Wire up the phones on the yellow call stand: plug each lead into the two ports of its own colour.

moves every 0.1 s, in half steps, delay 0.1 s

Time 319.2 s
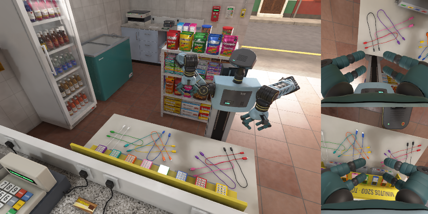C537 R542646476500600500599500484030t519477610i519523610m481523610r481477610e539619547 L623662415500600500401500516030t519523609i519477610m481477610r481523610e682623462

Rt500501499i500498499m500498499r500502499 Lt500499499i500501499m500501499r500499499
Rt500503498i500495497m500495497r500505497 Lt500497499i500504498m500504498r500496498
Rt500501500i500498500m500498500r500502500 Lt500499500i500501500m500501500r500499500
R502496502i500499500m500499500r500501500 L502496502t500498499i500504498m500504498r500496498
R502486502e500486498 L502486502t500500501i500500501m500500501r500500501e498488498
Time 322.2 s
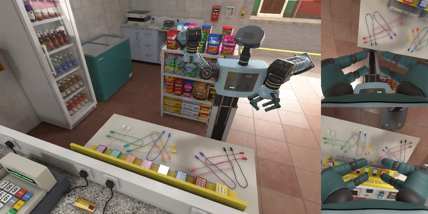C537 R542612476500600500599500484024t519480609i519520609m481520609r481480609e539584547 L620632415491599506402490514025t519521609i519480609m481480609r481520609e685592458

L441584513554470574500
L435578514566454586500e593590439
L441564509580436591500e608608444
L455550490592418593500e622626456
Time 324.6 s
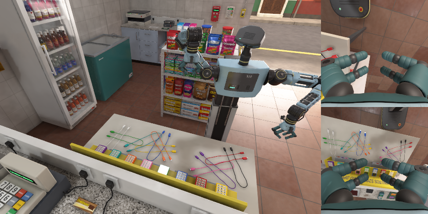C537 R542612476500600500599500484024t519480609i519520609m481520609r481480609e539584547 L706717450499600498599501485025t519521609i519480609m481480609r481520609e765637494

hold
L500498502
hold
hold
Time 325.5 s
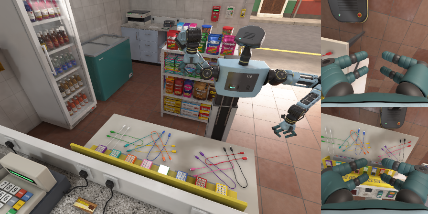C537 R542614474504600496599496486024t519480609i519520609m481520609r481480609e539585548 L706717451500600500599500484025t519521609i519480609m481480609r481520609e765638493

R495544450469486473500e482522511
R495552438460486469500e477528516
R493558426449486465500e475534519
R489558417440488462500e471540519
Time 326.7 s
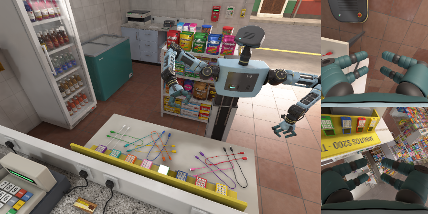C537 R527644432529542414589454508024t519480609i519520609m481520609r481480609e524608554 L706717451500600500599500484025t519521609i519480609m481480609r481520609e765638493

R404666495482582515500
R412690528504584522500e474570491
R424706563527584528500e476568482
R427714592553582533500e475568476
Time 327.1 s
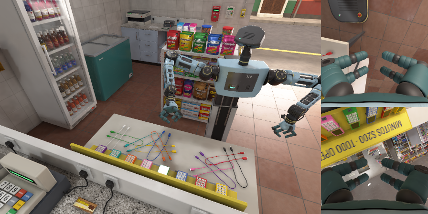C537 R510672432485537408588462470024t519480609i519520609m481520609r481480609e519621553 L706717451500600500599500484025t519521609i519480609m481480609r481520609e765638493

R425712615581578532500e476562456
R424686617598568523500e476558445
R433648602600556504500e480548436
R453604576591542486500
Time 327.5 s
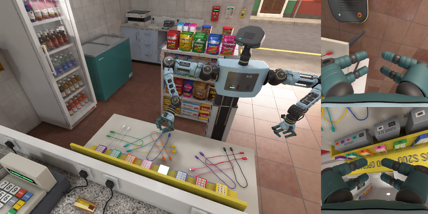C537 R497704450448566446570498429024t519480609i519520609m481520609r481480609e516630545 L706717451500600500599500484025t519521609i519480609m481480609r481520609e765638493

R478572549576530468500
R505550530561522456500
R525534516550514450500
R541522505539508446500
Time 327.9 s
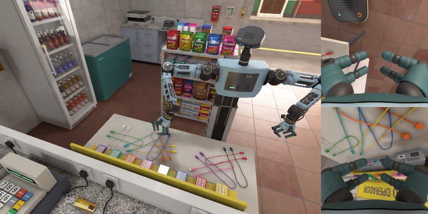C537 R495715457458589483561514422024t519480609i519520609m481520609r481480609e514636537 L706717451500600500599500484025t519521609i519480609m481480609r481520609e765638493

R551514499529502446500
R554506494521500449500
R552500493514498455500
R545496492509496462500
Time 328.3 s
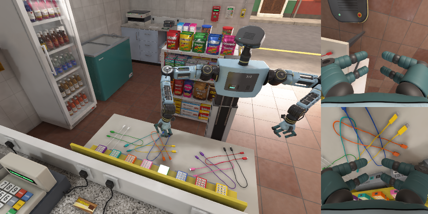C537 R504717457486599497563507423024t519480609i519520609m481520609r481480609e513639531 L706717451500600500599500484025t519521609i519480609m481480609r481520609e765638493

R535496494507496470500
R524496496502498479500
hold
hold
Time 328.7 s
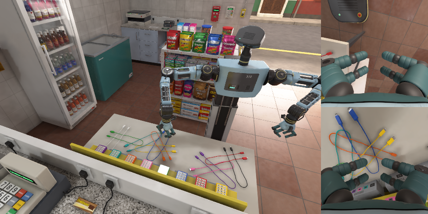C537 R509717456500600500565500424024t519480609i519520609m481520609r481480609e513640529 L706717451500600500599500484025t519521609i519480609m481480609r481520609e765638493

hold
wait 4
R498498502
hold
hold
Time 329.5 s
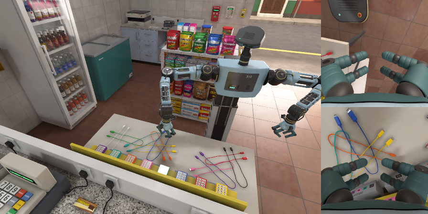C537 R509717456500600500565500424024t519480609i519520609m481520609r481480609e513640530 L706717451500600500599500484025t519521609i519480609m481480609r481520609e765638493

hold
hold
B504495497
B510485490
B518473482
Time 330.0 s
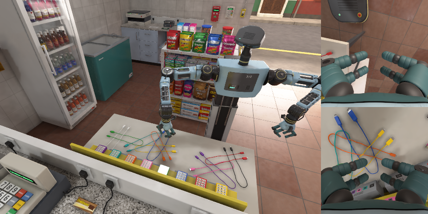C537 R508716456500600499565500424024t519480609i519520609m481520609r481480609e511640530 L705717450500600500599500484025t519521609i519480609m481480609r481520609e762638491

B525462475
R487508498502500498500 B531454470
B534448467
B535446465
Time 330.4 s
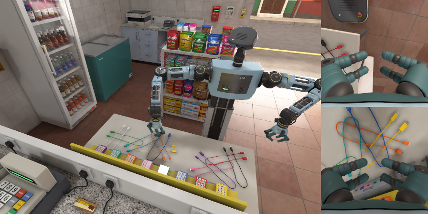C537 R483717459500600500559500419024t519480609i519520609m481520609r481480609e491640532 L680717438500600500597500476025t519521609i519480609m481480609r481520609e738638472

B535446465
B533450467
B529456471
B523464476
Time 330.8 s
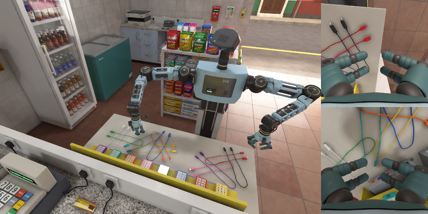C537 R452717464501600500551500414024t519480609i519520609m481520609r481480609e468640537 L646717425500600500594500467025t519521609i519480609m481480609r481520609e709638454

B517475483
B509487491
hold
hold
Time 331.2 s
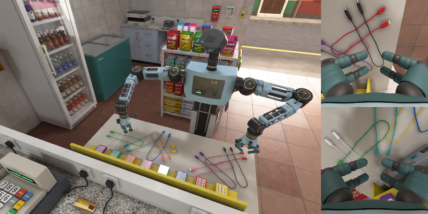C537 R439717468501600500547500412024t519480609i519520609m481520609r481480609e461640539 L631716420501600500593499463025t519521609i519480609m481480609r481520609e699637449

hold
hold
hold
hold
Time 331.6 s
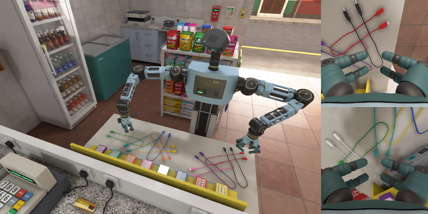C537 R441716468500600500547500412024t519480609i519520609m481520609r481480609e461640539 L633717420500600500593500463025t519521609i519480609m481480609r481520609e699638449

hold
hold
hold
hold
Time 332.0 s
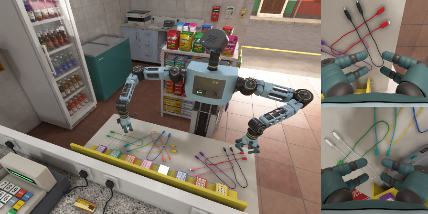C537 R440717468500600500547500412024t519480609i519520609m481520609r481480609e461640539 L632717420500600500593500463025t519521609i519480609m481480609r481520609e699638449

hold
R500504502
R502520500
R504544499
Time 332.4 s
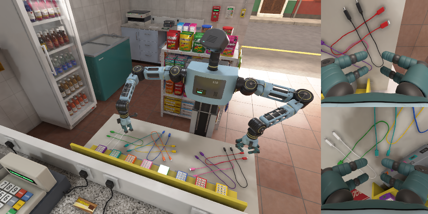C537 R440717468500600500547500412024t519480609i519520609m481520609r481480609e461641538 L632717420500600500593500463025t519521609i519480609m481480609r481520609e699638449

R506580497500498500500
R507608495
R509624492500496502500
R509624492
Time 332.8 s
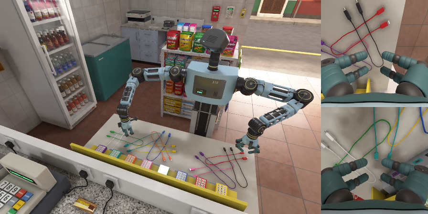C537 R441730467501600500548500412024t519480609i519520609m481520609r481480609e461646534 L632717420500600500593500463025t519521609i519480609m481480609r481520609e699638449

R508604497
R506576499
R504544499
R504522499
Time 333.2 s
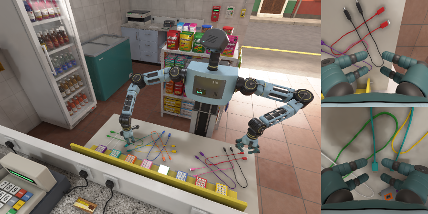C537 R441747466500600501549501413024t519480609i519520609m481520609r481480609e461653529 L632717420500600500593500463025t519521609i519480609m481480609r481520609e699638449

hold
hold
R500500502
hold
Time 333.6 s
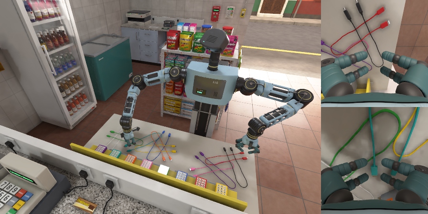C537 R442749466500600500549501413024t519480609i519520609m481520609r481480609e462654528 L632717420500600500593500463025t519521609i519480609m481480609r481520609e699638449

hold
R500510502501498496500
R503520504504496489500
R503532504506496487500
R503536504506496487500
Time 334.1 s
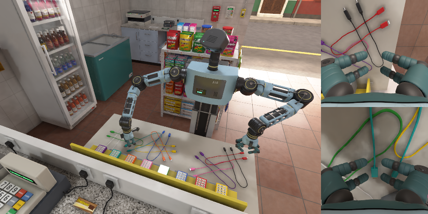C537 R442751466504600502550500413024t519480609i519520609m481520609r481480609e462656526 L632717420500600500593500463025t519521609i519480609m481480609r481520609e699638449

R503532504
R503524504
R502514502
hold
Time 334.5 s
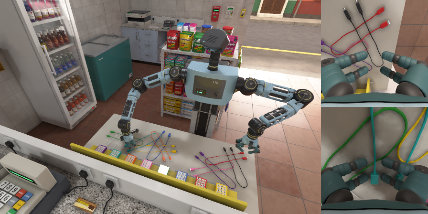C537 R442755466507600503551499414024t519480609i519520609m481520608r481480608e463658524 L632717420500600500593500463025t519521609i519480609m481480609r481520609e699638449

Rt500505499i500495500m500496501r500503501
Rt500505500r500503502
Rt500505500i500495500
R501510504t500505500i500495500m500497502r500503502
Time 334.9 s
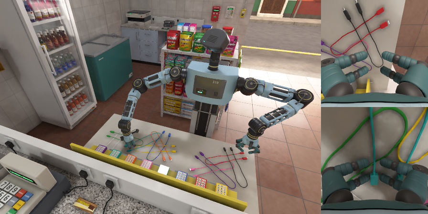C537 R442755466507600503551499414016t519484609i519517609m481517607r481482607e463659524 L632717420500600500593500463025t519521609i519480609m481480609r481520609e699638449

Rt500505500i500495500m500497502r500503502
Rt500505500i500495500m500497502
Rt500505500i500495500m500502502r500498502
Rt500505500i500495500r500497502
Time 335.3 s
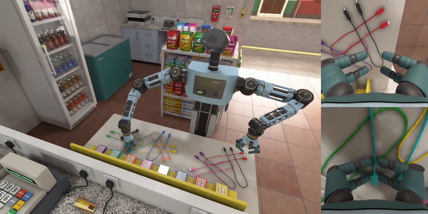C537 R442755466506600503551499414004t519490609i519511609m481515607r481484607e463659524 L632717420500600500593500463025t519521609i519480609m481480609r481520609e699638449

Rt500505500i500495500
Rt500505500i500495500
Rt500505500i500495500
Rt500501499i500499499r500498502
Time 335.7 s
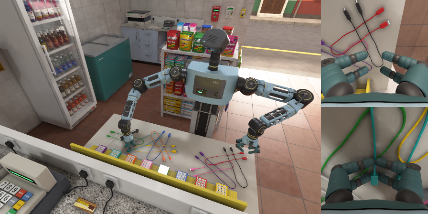C537 R442755466507600503551499414000t519494610i519508610m481515607r481484607e463659524 L632717420500600500593500463025t519521609i519480609m481480609r481520609e699638449

Rt500507494i500489491m500491496r500509496
Rt500513488i500481481m500482487r500518487
Rt500516483i500476473m500477480r500523480
Rt500515485i500478475r500521482
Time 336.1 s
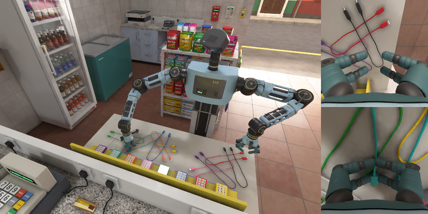C537 R442755466507600503551499414000t519496608i519507608m481513605r481486605e463659523 L632717420500600500593500463025t519521609i519480609m481480609r481520609e699638449

Ri500478475m500480482
hold
Rm500480482
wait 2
R503476504
R504442501500500500500
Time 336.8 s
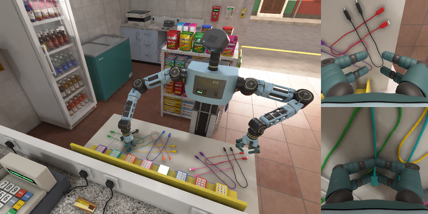C537 R442755467507600504551499414000t519496608i519506608m481513606r481487605e463659524 L632717420500600500593500463025t519521609i519480609m481480609r481520609e699638449

R508392501496498503500
R513354502495494505500m500479481
R521324504495490507500
R525306506496486509500r500521481
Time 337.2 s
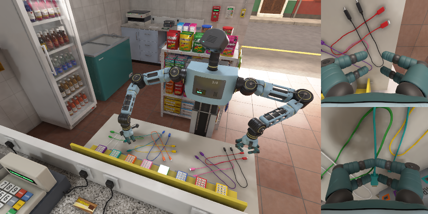C537 R444735466505600501553499415000t519496608i519506608m481513606r481487606e461648533 L632717420500600500593500463025t519521609i519480609m481480609r481520609e699638449

R527296505494484511500
R527294505492482512500i500478475
R529292505490480514500
R530292507488478514500m500479480
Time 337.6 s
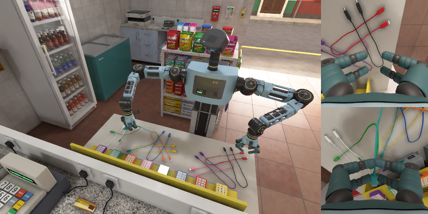C537 R448702467497600497561499421000t519496608i519506608m481513606r481487606e462636543 L632717420500600500593500463025t519521609i519480609m481480609r481520609e699638449

R530292507488476514500
R530294507486476515500
R530294507483476517500
R529296505479474520500
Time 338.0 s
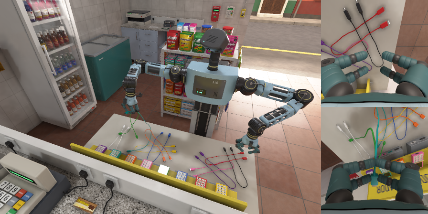C537 R452669467489599488571499430000t519496608i519506608m481513606r481487606e464630548 L632717420500600500593500463025t519521609i519480609m481480609r481520609e699638449

R529296505476472523500
R529302505472472523500
R525330504473476521500
R521362504477480516500e488502453
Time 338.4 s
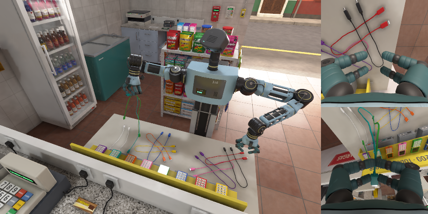C537 R456637467480594471581499441000t519496608i519506608m481513606r481487606e462631544 L632717420500600500593500463025t519521609i519480609m481480609r481520609e699638449

R517390503480484514500e490494457
R514400501482484511500e493484463
R516390501478482514500e499470470
R520368500472478515500e505446481
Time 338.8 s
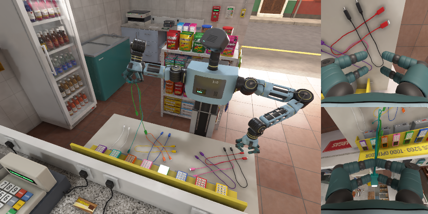C537 R459620467477588459586499449000t519496608i519506608m481513606r481487606e461629538 L632717420500600500593500463025t519521609i519480609m481480609r481520609e699637449

R525346502467476518500e507438481
R527330501463472519500e509430474
R527332501460472517500
R522356500464474515500
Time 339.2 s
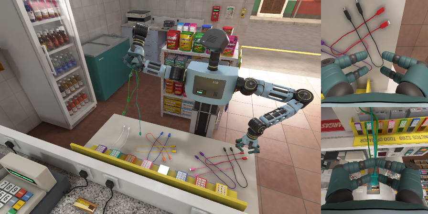C537 R462594466477577440593499463000t519496608i519506608m481513606r481487606e462618533 L632717420500600500593500463025t519521609i519480609m481480609r481520609e699638449

R516390501472480511500
R510432500481488508500
R507462503
hold
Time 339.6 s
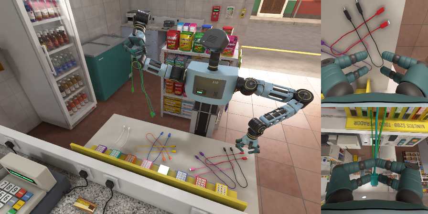C537 R464580465479568430596500471000t519496608i519506608m481513606r481487606e463613530 L632717420500600500593500463025t519521609i519480609m481480609r481520609e699638449

R503492504
hold
hold
hold
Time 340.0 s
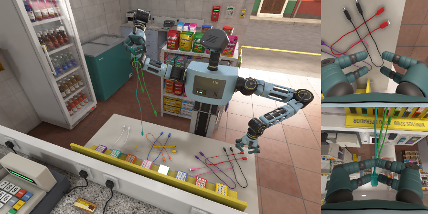C537 R464579465479567429596500471000t519496608i519506608m481513606r481487606e463612530 L632717420500600500593500463025t519521609i519480609m481480609r481520609e699638449

hold
hold
hold
hold
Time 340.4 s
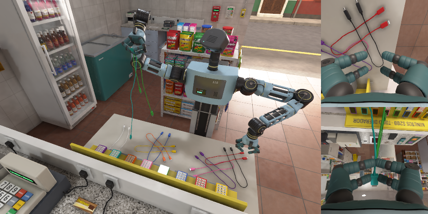C537 R464579465479567429596500471000t519496608i519506608m481513606r481487606e463613530 L632717420500600500593500463025t519521609i519480609m481480609r481520609e699638449

hold
hold
hold
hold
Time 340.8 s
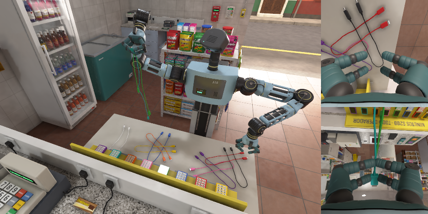C537 R464579465479567429596500471000t519496608i519506608m481513606r481487606e463613530 L632717420500600500593500463025t519521609i519480609m481480609r481520609e699638449

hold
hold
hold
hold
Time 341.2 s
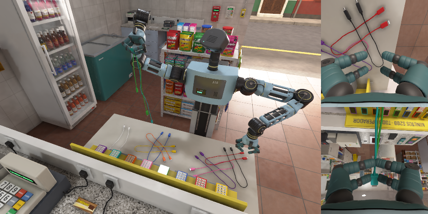C537 R464579465479567429596500471000t519496608i519506608m481513606r481487606e463613530 L632717420500600500593500463025t519521609i519480609m481480609r481520609e699638449

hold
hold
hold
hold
